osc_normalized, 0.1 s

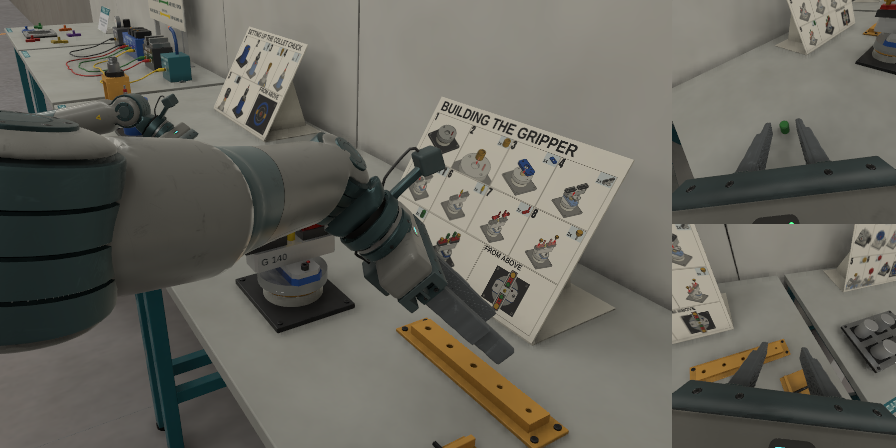R 655 -545 955, 63 -33 -71, -47 -88 0, 60. L 651 281 846, 62 -52 -60, -64 -77 0, 44. Base. Camera 229 -941 1353, 45 78 -43, 87 -50 0

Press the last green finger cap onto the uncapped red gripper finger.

[0.000, 0.000, 0.000, 0.000, 0.000, 0.000, 0.06, 0.024, -0.020, -0.032, 0.000, 0.000, 0.000, 0.31, 0.000, 0.000, 0.000]
